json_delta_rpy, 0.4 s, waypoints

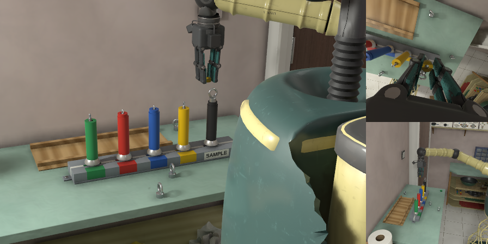R 823 -154 235, 0 0 -100, 0 -100 0, 23. Base. Camera -543 507 709, 85 -37 -38, -39 -92 2

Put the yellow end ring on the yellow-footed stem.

{"arm": {"position": {"x": -41.2, "y": 78.1, "z": 15.8}, "rotation": {"roll": 0.0, "pitch": 0.2, "yaw": 0.0}, "grip": 0.00}, "base": {"forward": -0.1, "left": 0.0, "turn_left": 0.0}}
